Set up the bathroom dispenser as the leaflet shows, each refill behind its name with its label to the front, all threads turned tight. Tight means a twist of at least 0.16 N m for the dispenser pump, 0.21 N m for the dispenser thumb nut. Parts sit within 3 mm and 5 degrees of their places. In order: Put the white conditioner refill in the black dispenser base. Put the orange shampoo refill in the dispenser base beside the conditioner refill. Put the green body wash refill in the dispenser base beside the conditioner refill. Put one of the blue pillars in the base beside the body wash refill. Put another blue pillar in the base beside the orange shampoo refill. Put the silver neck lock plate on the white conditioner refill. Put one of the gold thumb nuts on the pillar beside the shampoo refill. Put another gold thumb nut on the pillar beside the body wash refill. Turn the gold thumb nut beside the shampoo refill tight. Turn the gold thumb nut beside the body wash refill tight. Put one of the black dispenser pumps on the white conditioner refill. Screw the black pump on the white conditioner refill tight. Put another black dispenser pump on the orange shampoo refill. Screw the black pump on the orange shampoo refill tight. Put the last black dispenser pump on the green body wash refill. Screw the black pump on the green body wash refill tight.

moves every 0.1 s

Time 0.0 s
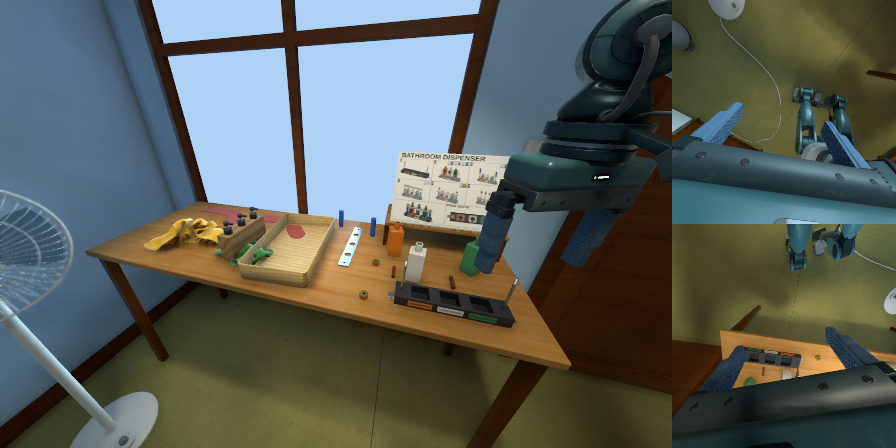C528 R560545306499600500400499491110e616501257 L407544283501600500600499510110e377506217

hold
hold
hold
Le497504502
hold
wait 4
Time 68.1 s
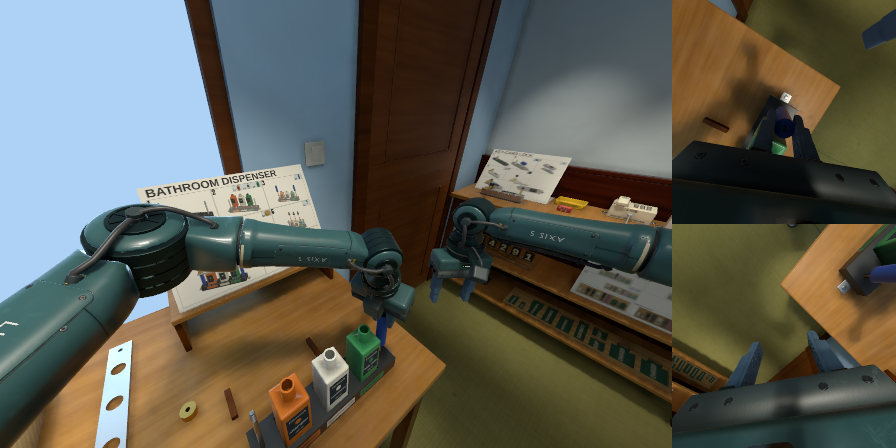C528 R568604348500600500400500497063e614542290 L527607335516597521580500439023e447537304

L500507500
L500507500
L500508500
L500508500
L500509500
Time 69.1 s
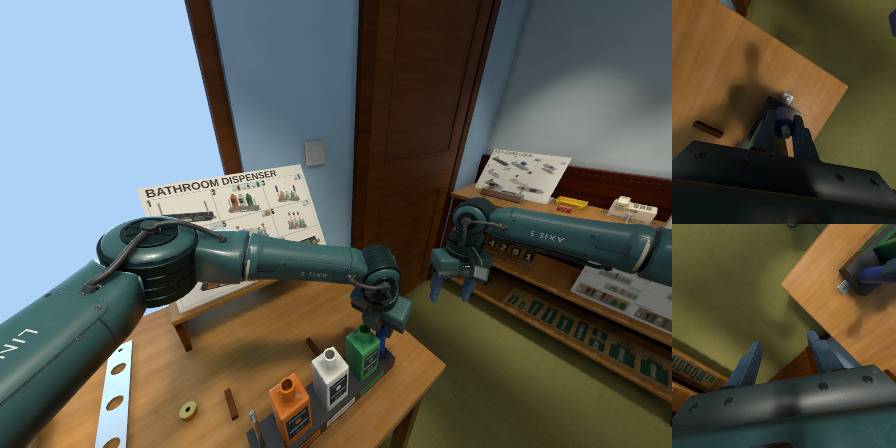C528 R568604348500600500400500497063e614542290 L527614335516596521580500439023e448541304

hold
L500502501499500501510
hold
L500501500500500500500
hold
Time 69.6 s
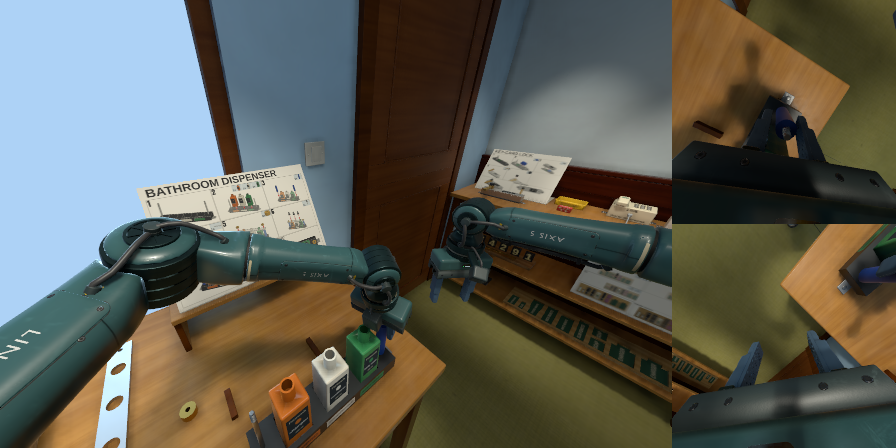C528 R568604348500600500400500497063e614542290 L527615335515597521580500439033e448542304

L500499500
hold
hold
hold
L500486500
L499471500500499500517
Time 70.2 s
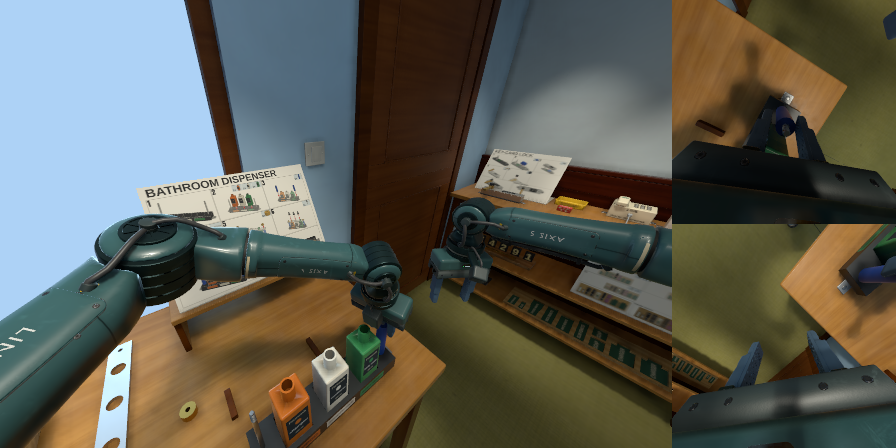C528 R568604348500600500400500497063e614542289 L527611335515597521580500440033e448541304

L496461499498493499500
L492459499497487498500
L483462499496483497500
L473468499496482497500
L465476498495482497500
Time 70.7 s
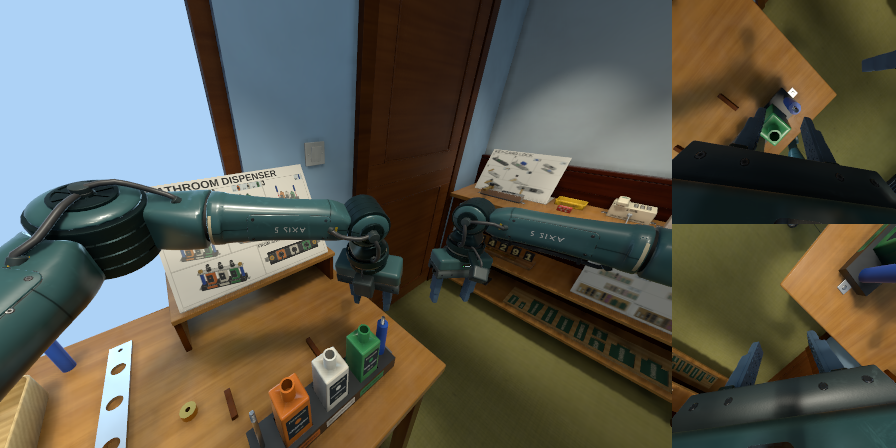C528 R568604348500600500400500497063e614542290 L518592334514597519593494463050e440530302

L461483498495482497500
L458489499496481498500
L457492499496481498500
L456496499496482498500e464493488
L456499498496482498500
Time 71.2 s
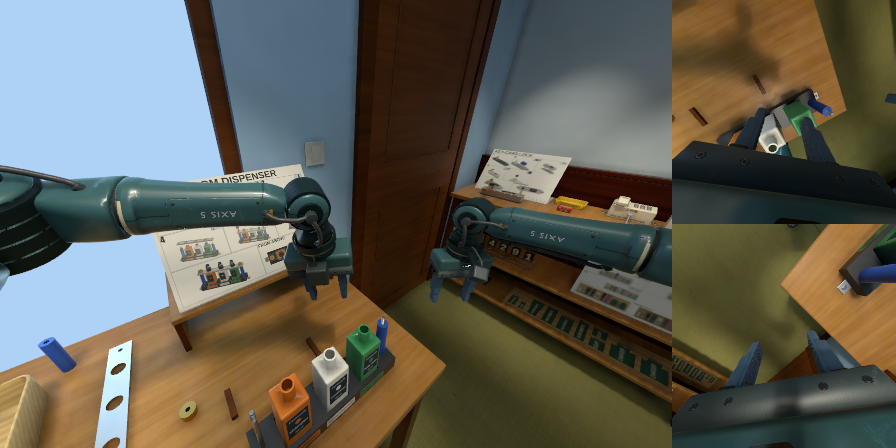C528 R568604348500600500400500497063e614542289 L495587334513598517599488497050e420526298

L456500498496481498500
L456501499496481498500
L456503499496482499500
L456505499496482499500
L457505498496481499500
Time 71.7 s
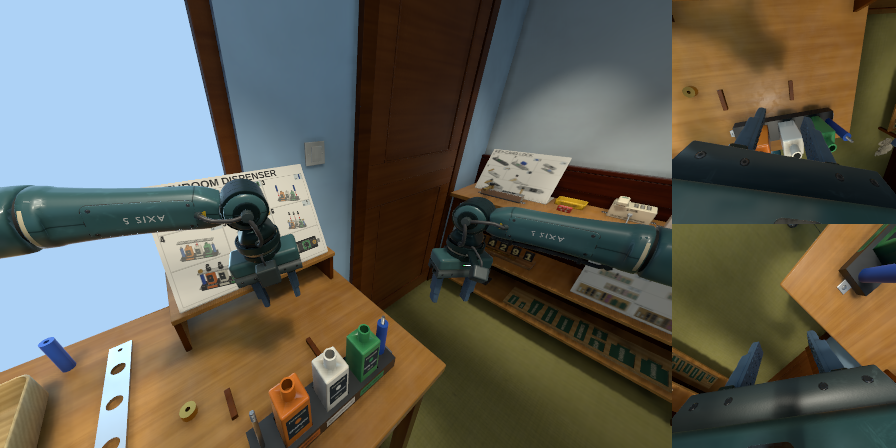C528 R568604348500600500400500497063e614542289 L472588334511598514594485532050e402527290

L457505498496481498500e472502480
L457505499497481498500
L456505499497481499500
L456505498496481499500
L456504498496482499500
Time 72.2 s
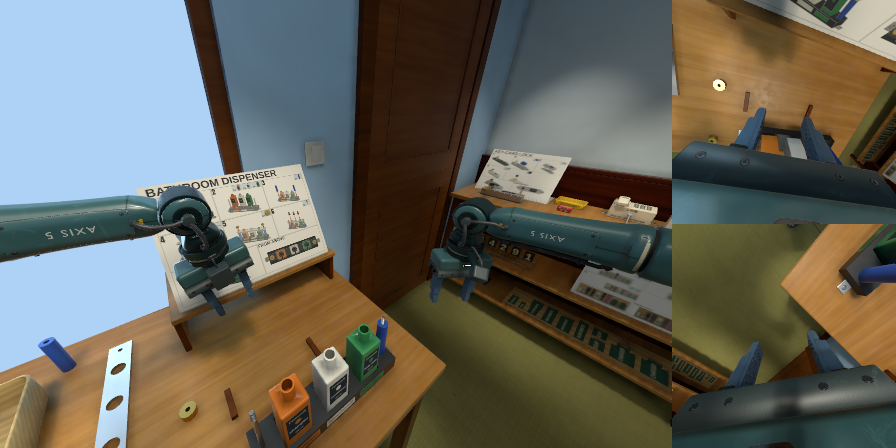C528 R568604348500600500400500497063e614542289 L449591333509599511576486563050e387529278

L456504499497482499500
L457505499497481499500e482503478
L457505498497481500500
L456504499497481500500
L456505499497481499500
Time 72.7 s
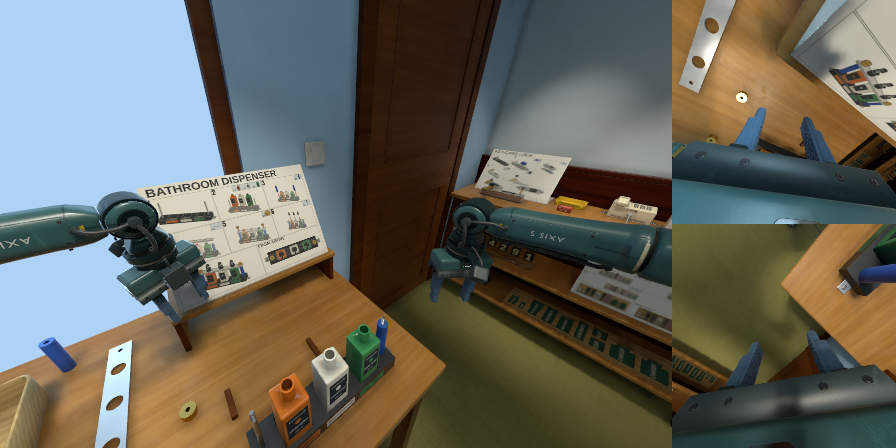C528 R568604348500600500400500497063e614542290 L425593333507599509549489586050e378532267

L456506498497481499500
L456505498497481500500
L457505498498481500500
L457505499498481500500e493503486
L456505499498481500500e494502487
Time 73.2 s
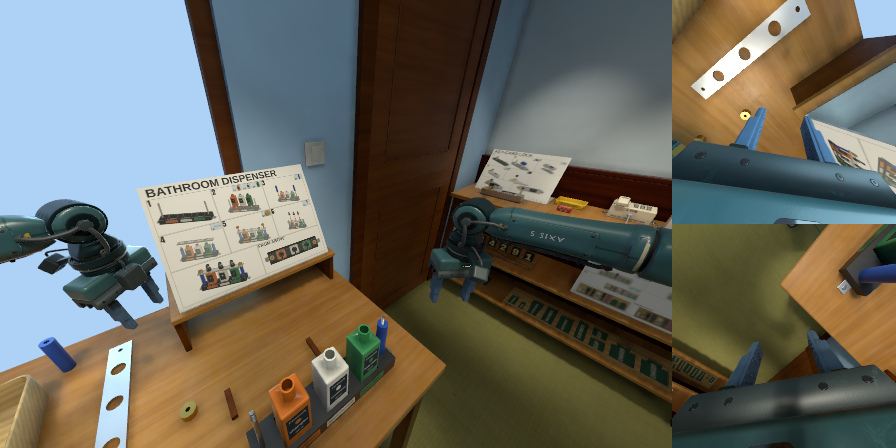C528 R568604348500600500400500497063e614542290 L402596332505600507516493598050e372536258

L456504499498481500500e495503489
L456505498497481500500e496504492
L456505498497481500500e497503493
L457505499498481500500
L457505499498481501500
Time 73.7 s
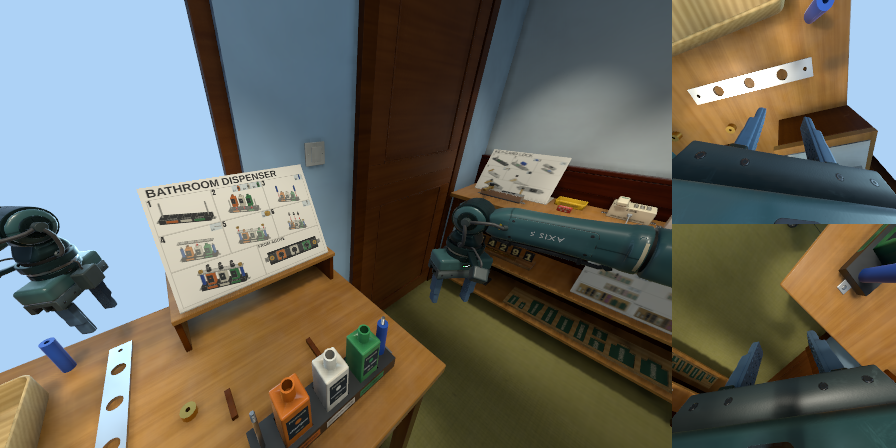C528 R568604348500600500400500497063e614542290 L379599331504600504481497598050e370538254

L457504498498481501500
L456504498498481501500
L456505498499481501500
L457506499499481501500
L457507499498481501500
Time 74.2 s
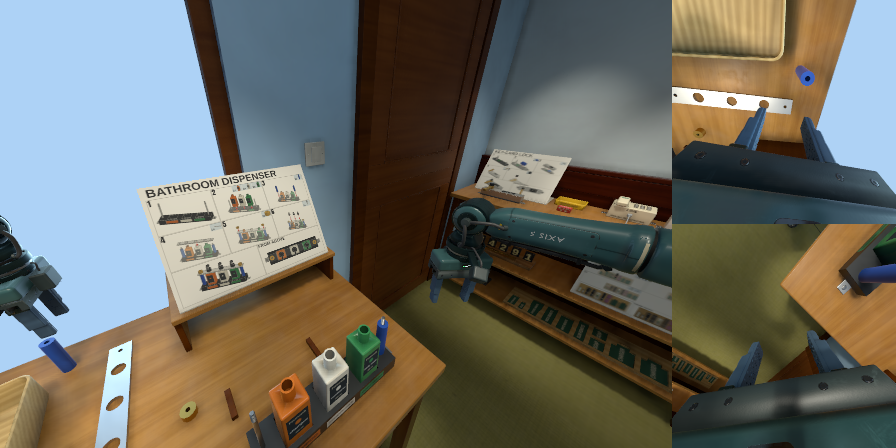C528 R568604348500600500400500497063e614542290 L355601331502600502448499585050e371540255

L460512499498481501500
L465518499499483501500
L478521500500488501500
L491520500500494501500
L499512501500498501500
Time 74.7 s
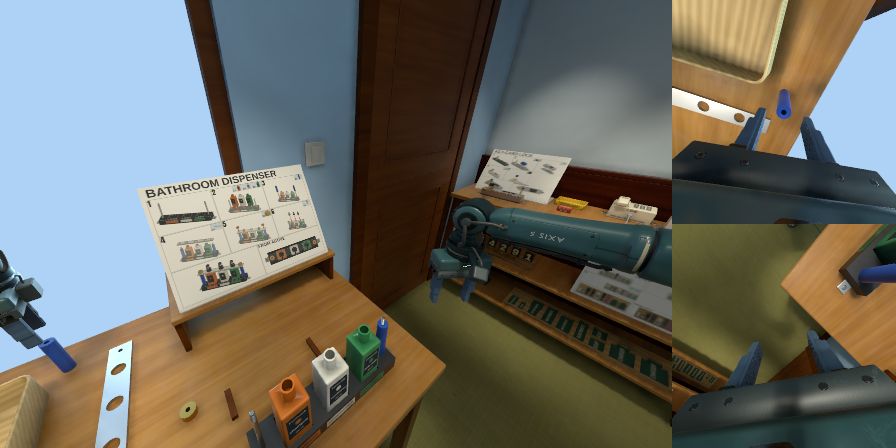C528 R568604348500600500400500497063e614542289 L343610331500600500430500572050e373544262

hold
hold
hold
L500508500
L501517501
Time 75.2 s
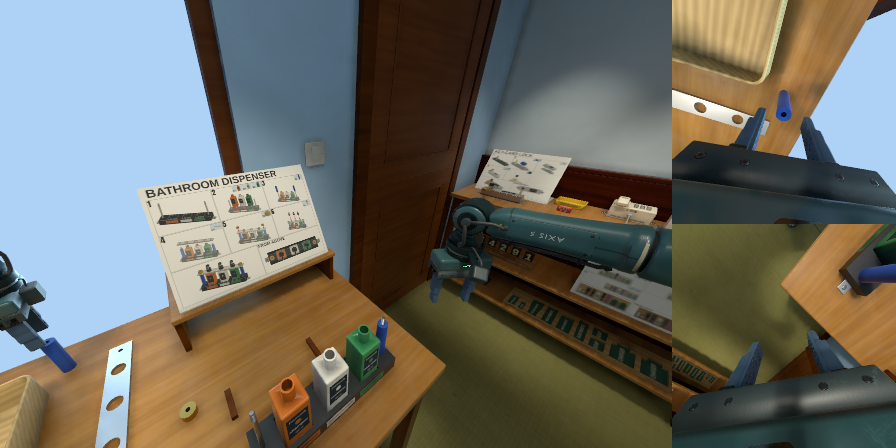C528 R568604348500600500400500497063e614542290 L343613331500600500430500572050e373545262

L501525501
L500526500
L499520500499500500500
L500512501
L500505501
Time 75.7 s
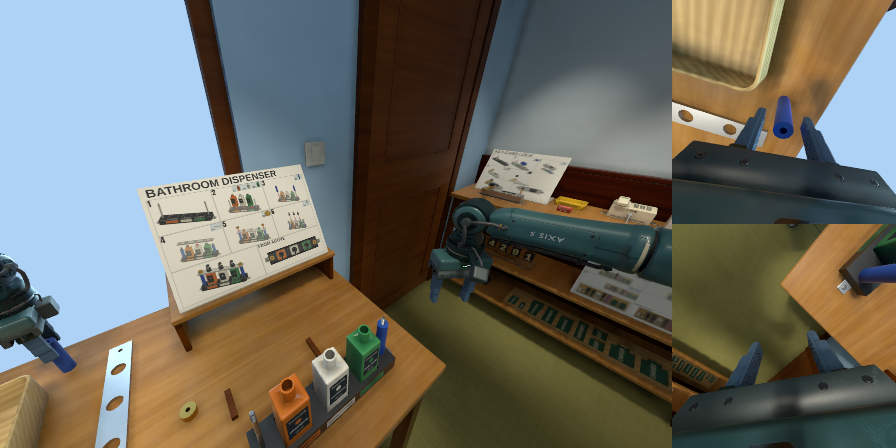C528 R568604348500600500400500497063e614542289 L343623331500600499430501572050e375549265

hold
hold
L500500499500500500460
L500500499500500500460
L500500500500500500460
L500500500500500500460
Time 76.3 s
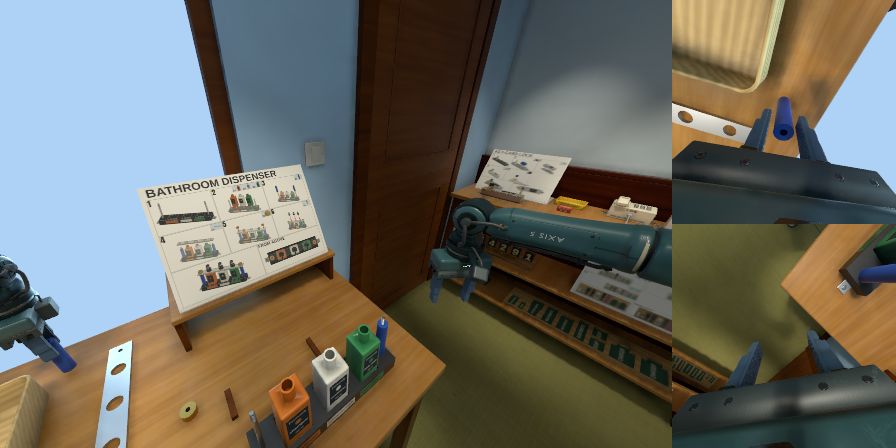C528 R568604348500600500400500497063e614542290 L343623331500600500430500572031e375550265

hold
L500500500
hold
hold
L500487500e498491497
L502473499e497484494
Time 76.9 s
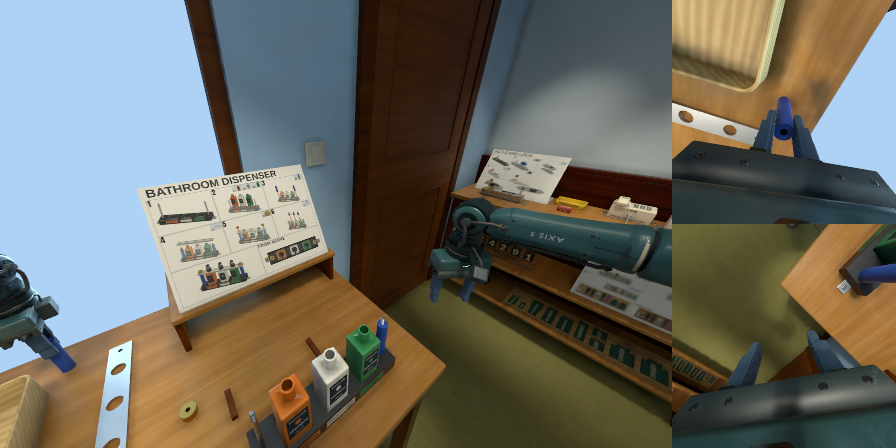C528 R568604348500600500400500497063e614542289 L343622331500600499430500572023e375549264

L513466496
L526468493
L539475489
L547483486
L550487485
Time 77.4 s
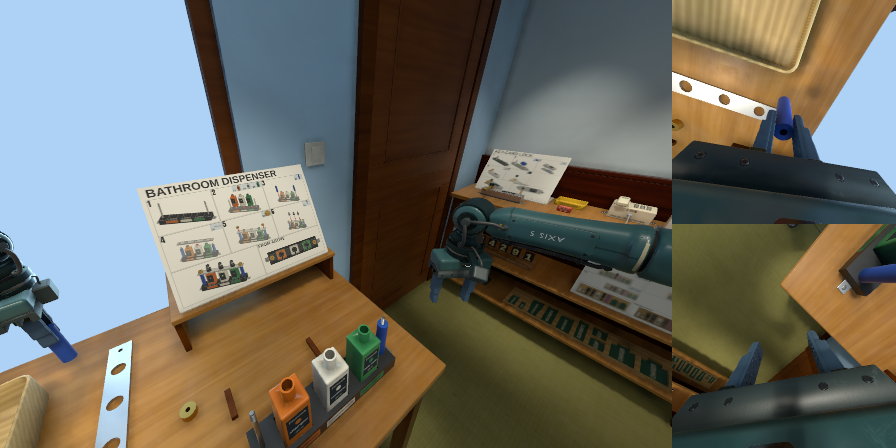C528 R568604348500600500400500497063e614542290 L358607326499600500430500572023e369541252

L551487486
L551487486500501499500
L551487485
L551487485e499495493
L551488485
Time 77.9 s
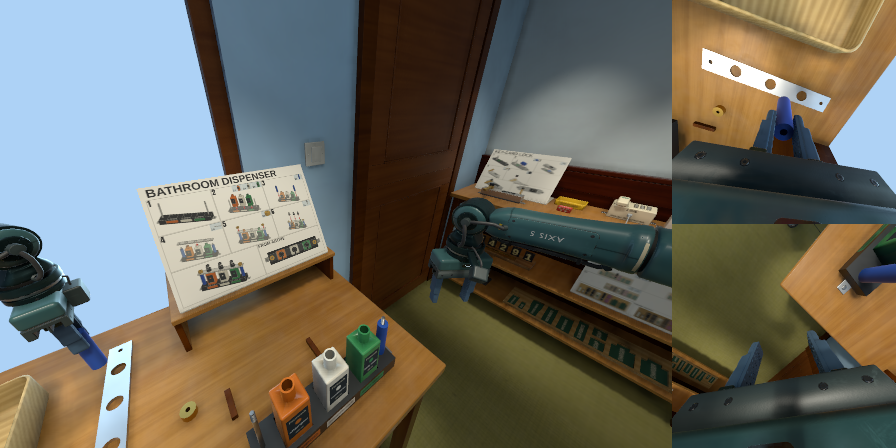C528 R568604348500600500400500497063e614542290 L385600318499600501431499572023e367540244

L551488486
L551488486499500499500
L551487485
L551487485
L551488485e507485516
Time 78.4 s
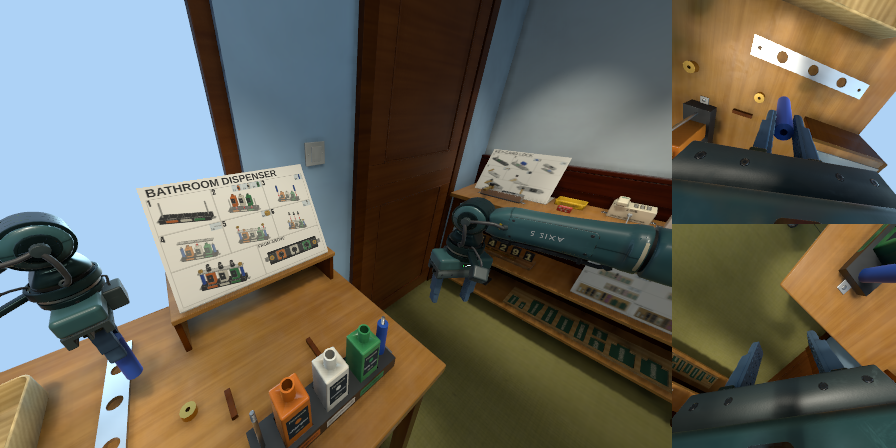C528 R568604348500600500400500497063e614542290 L412593310500600500431500572023e368536247

L551488486
L551487486
L550487485
L550487485
L551487485
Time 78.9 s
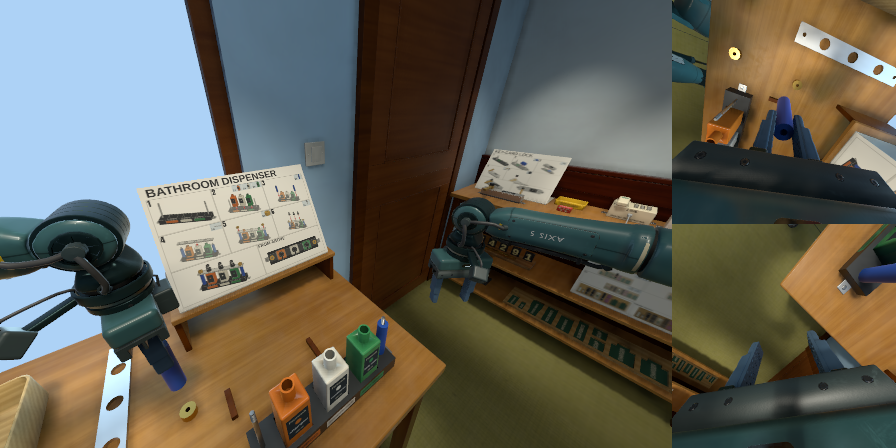C528 R568604348500600500400500497063e614542290 L438587302500600500431500572023e375527260

L551488486e526476531
L551488486
L551489485
L548492485499501499500
L532502491
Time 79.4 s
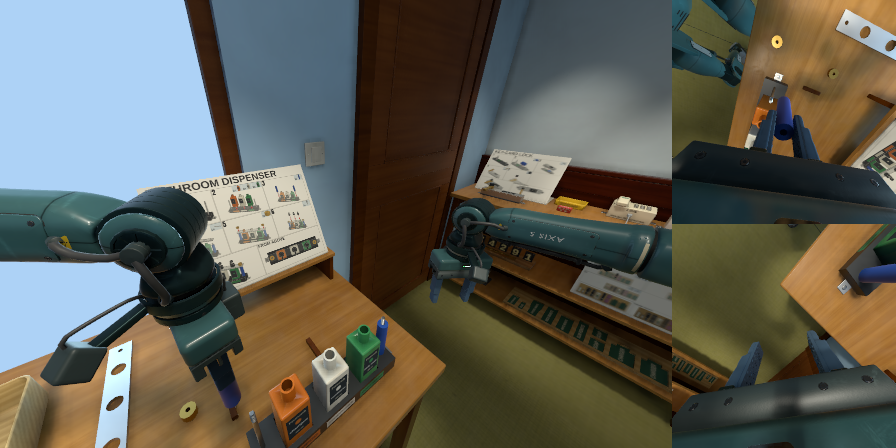C528 R568604348500600500400500497063e614542290 L465581293500600500431500572023e391516276

L515511496
L504510499
hold
hold
hold
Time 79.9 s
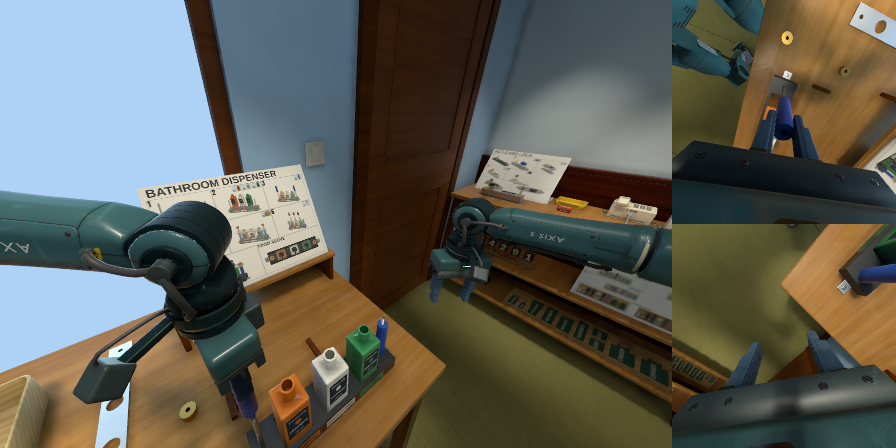C528 R568604348500600500400500497063e614542290 L468584292500600500431500573023e394516279

L501502500
L502505500
L502506500
L501505500
L500505500
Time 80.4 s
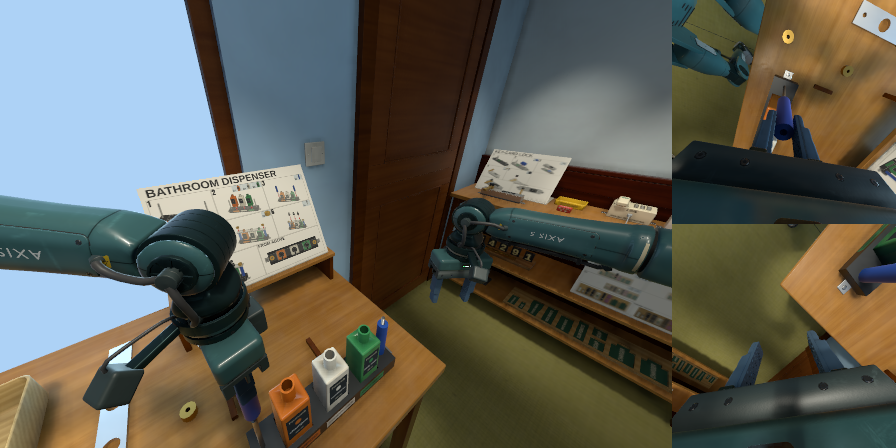C528 R568604348500600500400500497063e614542289 L469587292501600500431501573023e395517280

L500505500e502498500
L500500500e500500500
hold
hold
hold
hold
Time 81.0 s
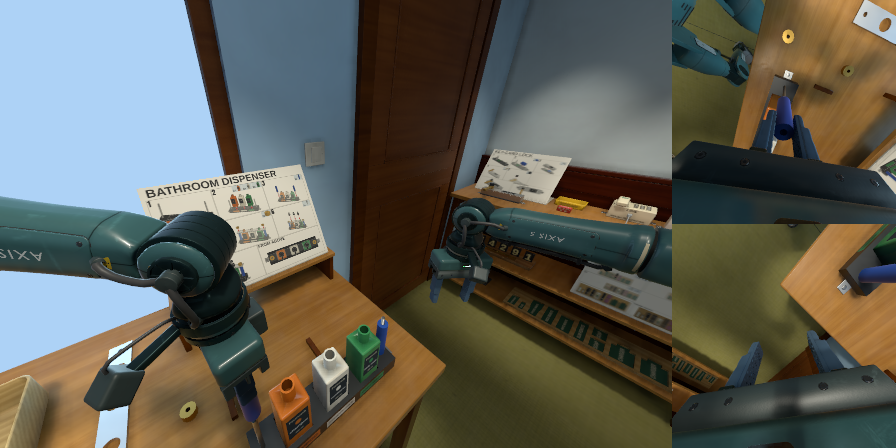C528 R568604348500600500400500497063e614542290 L469587292500600500431500573023e395517281

hold
hold
L500501500
L500502500
L500503500
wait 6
L500503499
L499503499
L498503500
L499503501
hold
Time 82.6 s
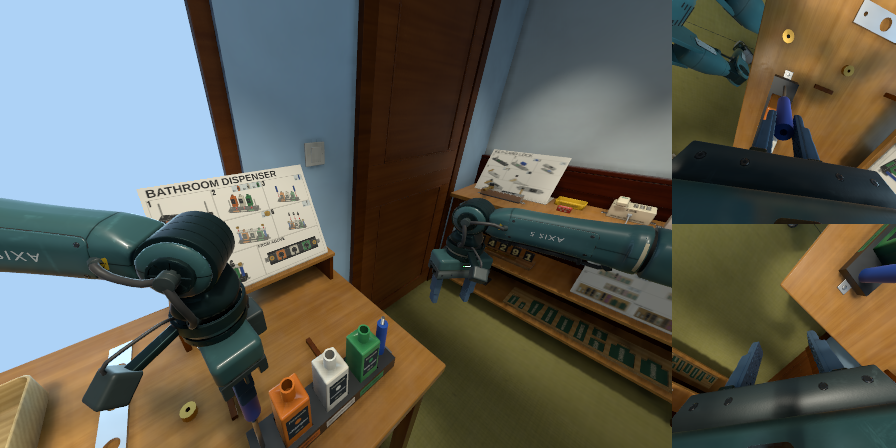C528 R568604348500600500400500497063e614542290 L469587292501600500431501573023e395518280

hold
L500503502
hold
L501503501
L502503499
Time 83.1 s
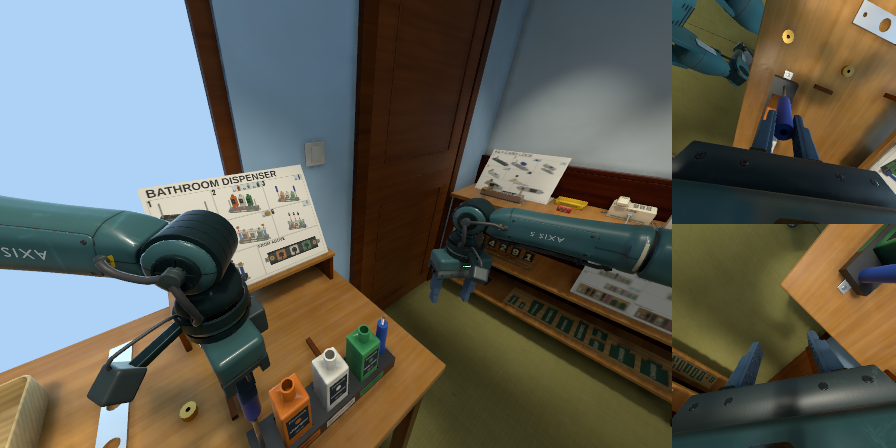C528 R568604348500600500400500497063e614542290 L469587293500600499431501573023e395518281

hold
L501502499500500500500
L501502498
L500503497
hold
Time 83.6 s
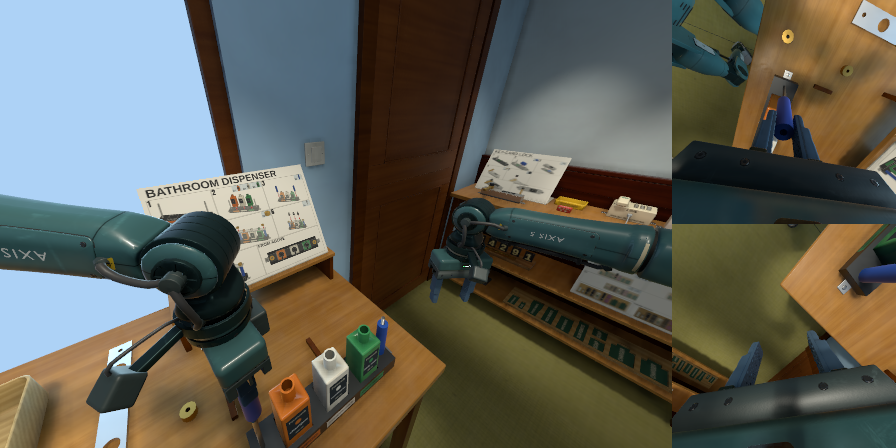C528 R568604348500600500400500497063e614542290 L470587292500600501431499573023e396517281

L498503497
L497503498
hold
hold
L500501499
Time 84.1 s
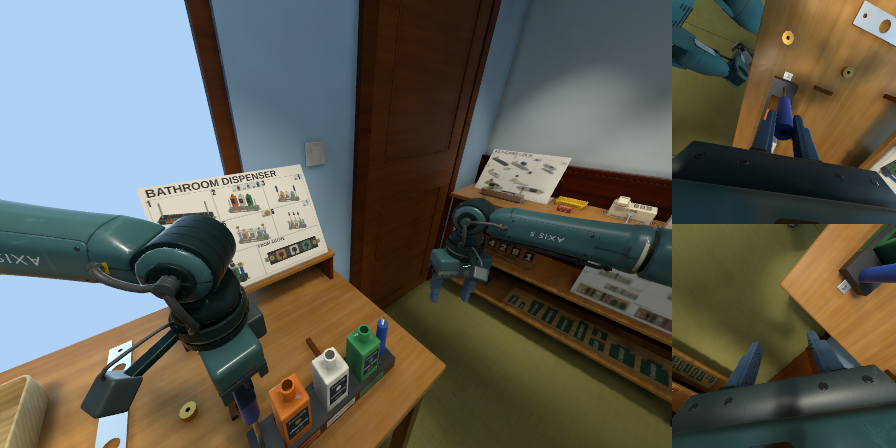C528 R568604348500600500400500497063e614542289 L469587291500600500431500573023e395518280

L500502500500500500500
L500503500
L500503500501500500500
L500503500
L501503500
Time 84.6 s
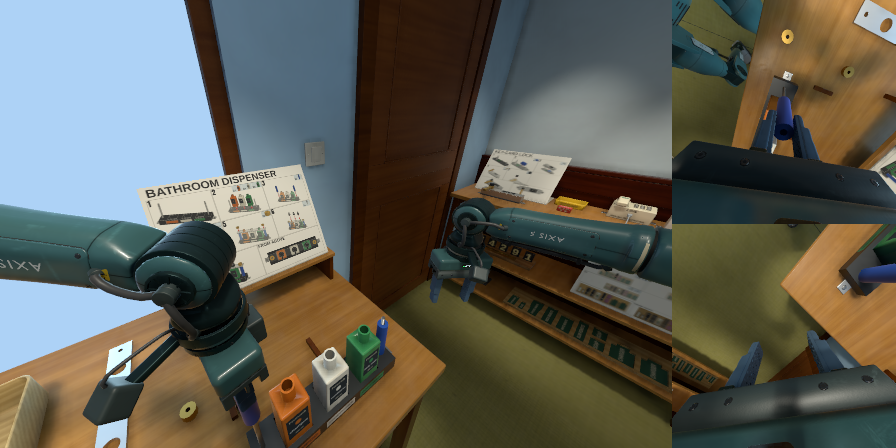C528 R568604348500600500400500497063e614542290 L469589291500600501431499573023e395518281

L501503500
L500503501
L500504500
L500504500
L500503500
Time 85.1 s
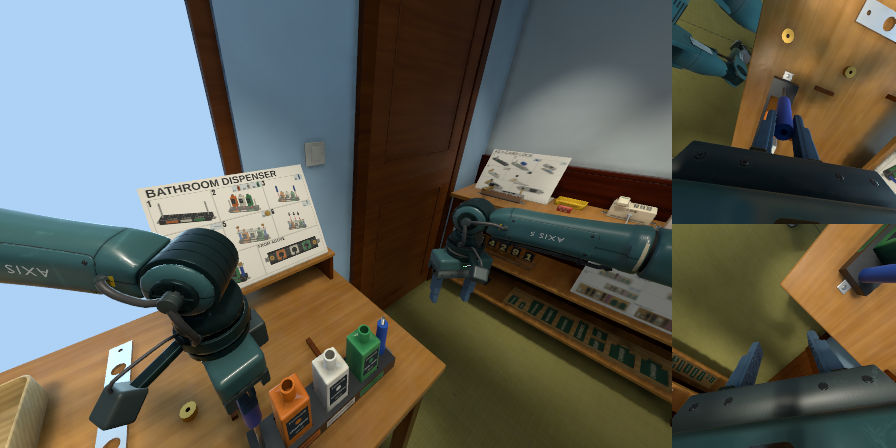C528 R568604348500600500400500497063e614542290 L469591291500600501431499573023e396519282

L500503500
L500503500
L500503500
L500503500
L500503500
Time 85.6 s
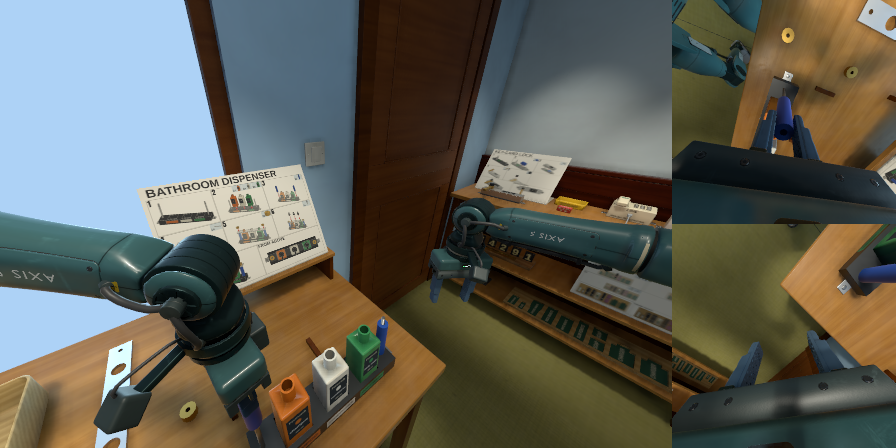C528 R568604348500600500400500497063e614542290 L469592291500600501431499573023e396520282

L500503500
L500503500
L500503500
L500503500
L500503500
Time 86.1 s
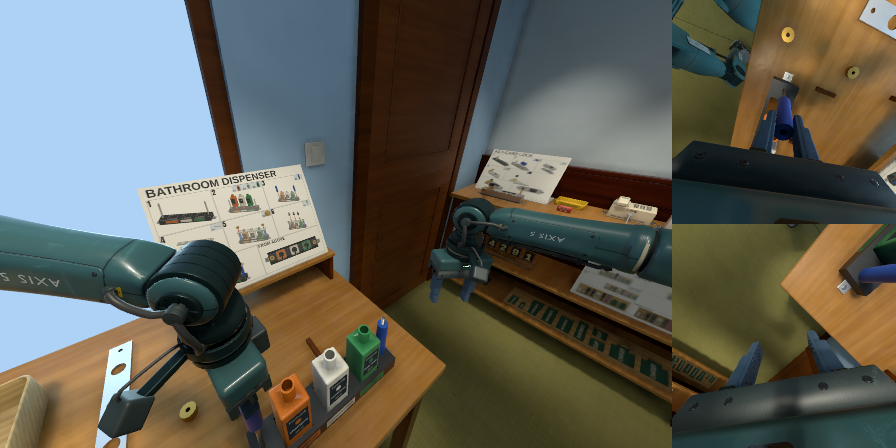C528 R568604348500600500400500497063e614542290 L469594292500600501431499573023e396521283

L500503500
L500503500
L500503500
L500503500
L500503500
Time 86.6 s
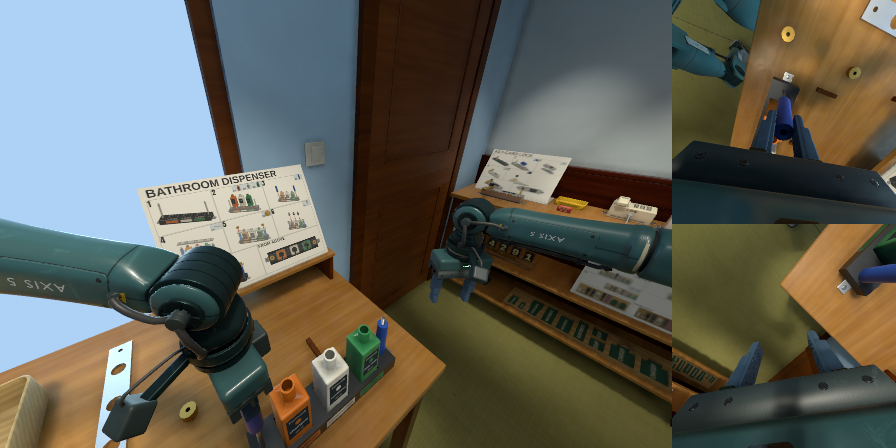C528 R568604348500600500400500497063e614542290 L469596292500600501431499573023e396521283

L500503500
L500503500
L499503500
L499503500
L500503500
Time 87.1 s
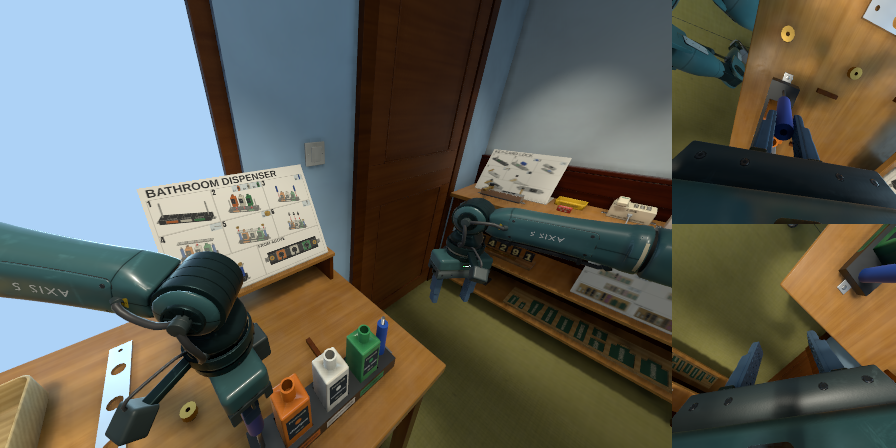C528 R568604348500600500400500497063e614542290 L469597292500600501431499573023e396522284

L500504500500499501500
L500504500
L500503500
L500503500
L500503500
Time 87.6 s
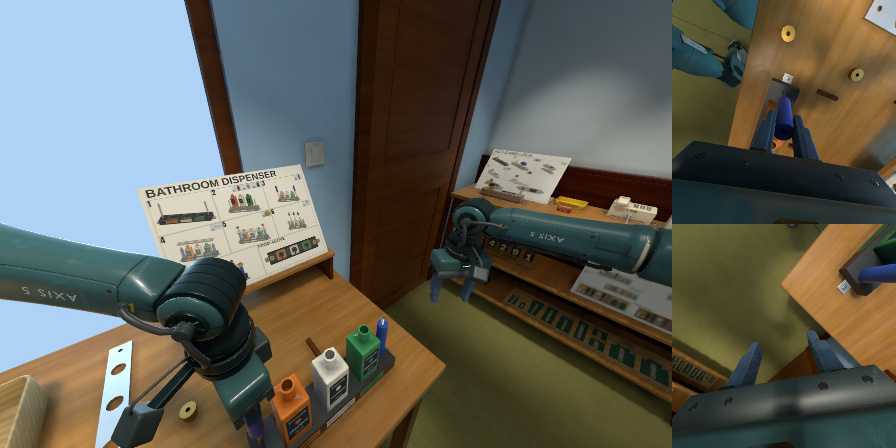C528 R568604348500600500400500497063e614542290 L469599291500600501431499572023e397523284

L500503500
L500503500
L500503500
L500503500
L500503500
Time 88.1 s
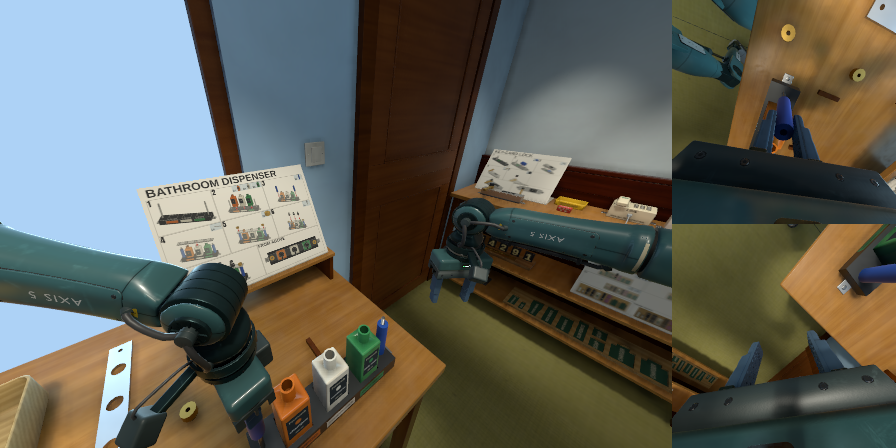C528 R568604348500600500400500497063e614542290 L469601291500600501431499572023e397524285

L500503500
L500503500
L500503500
L500503500
L500503500
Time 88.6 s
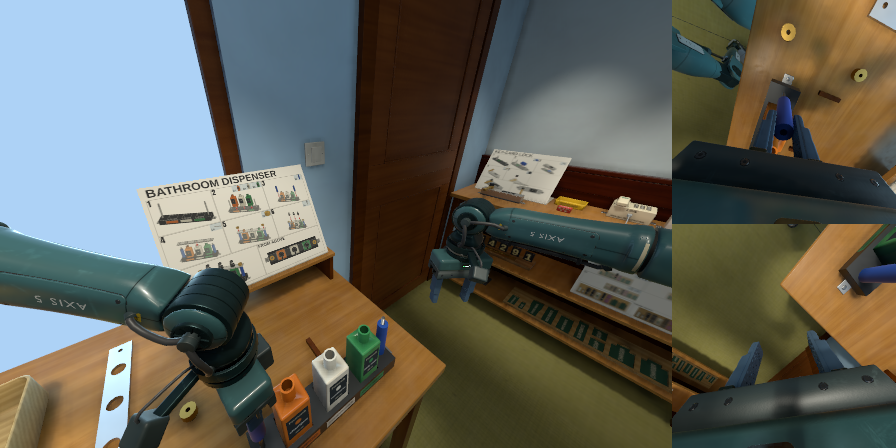C528 R568604348500600500400500497063e614542290 L469602291499600501431499572023e397525286

L500503500
L500503500
L500503500
L500503500
L500503500
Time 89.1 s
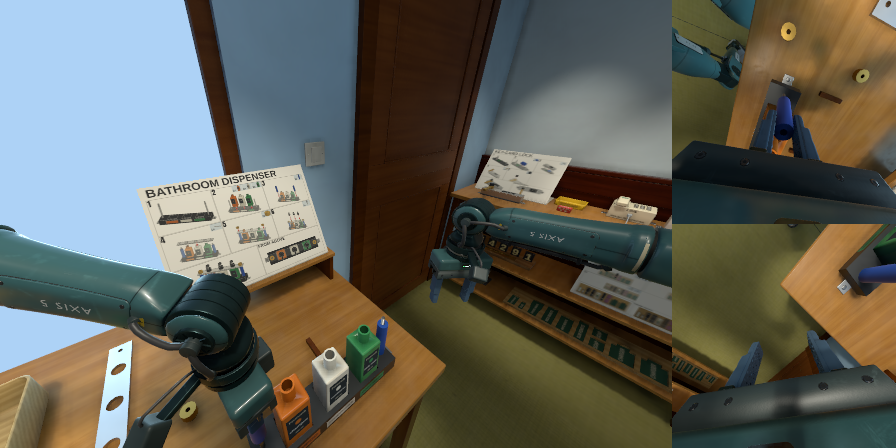C528 R568604348500600500400500497063e614542290 L469604291499600501431499572023e397526286

L500503500499500500500
L500503500
L500503500
L500503500
L500503500
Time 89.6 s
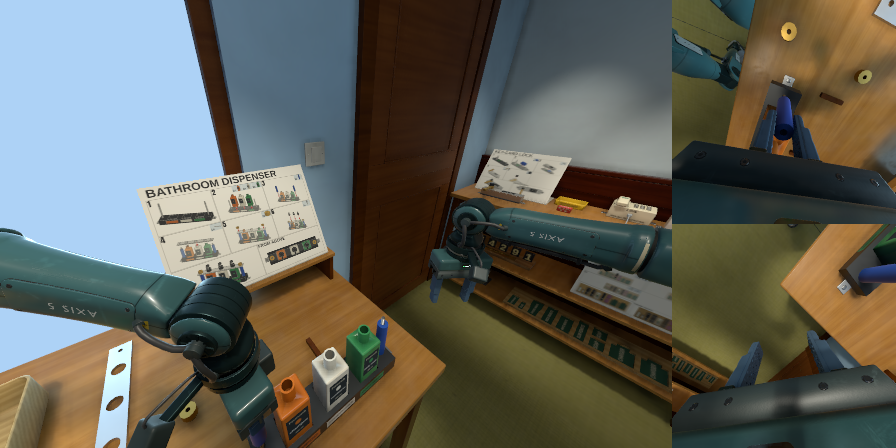C528 R568604348500600500400500497063e614542290 L469606291499600500431499572023e397527287

L500503500
hold
hold
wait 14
L499503500
L499507500
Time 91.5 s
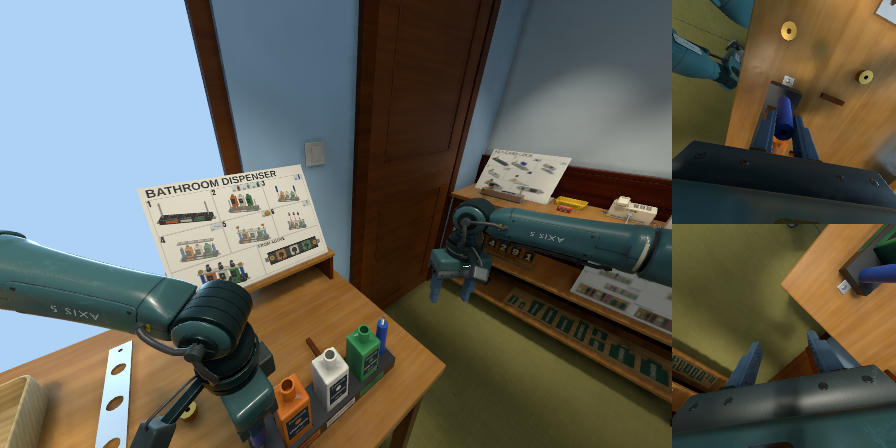C528 R568604348500600500400500497063e614542290 L469607291500600500431499572023e397527287

L500508500
L500508500
L500508500
L500508500
L500509500
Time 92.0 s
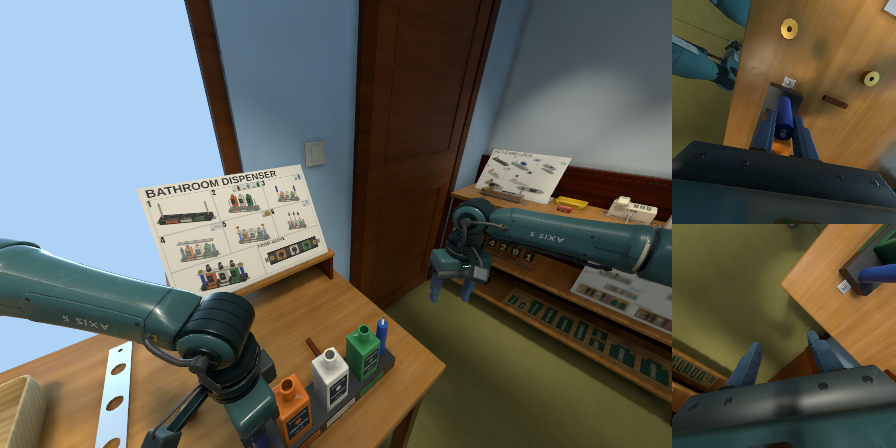C528 R568604348500600500400500497063e614542290 L469611291500600500431499572023e398530288

L500510500
L500509500
L500506500
L500503500
hold
